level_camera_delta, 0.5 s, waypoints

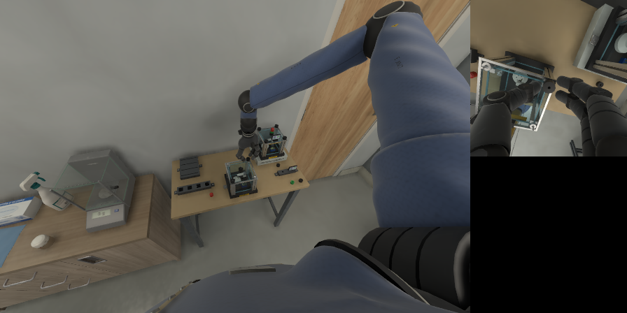R 73 690 607, 5 100 3, 87 -6 49, 28, tips 0 -26 176, 15 24 178, -15 24 178. Base. Head -14 48. Camera 858, 0 75 67, 100 0 0

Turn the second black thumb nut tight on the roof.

R502500498500430500501t500500500i500499500m500501500 B500500500 E500500
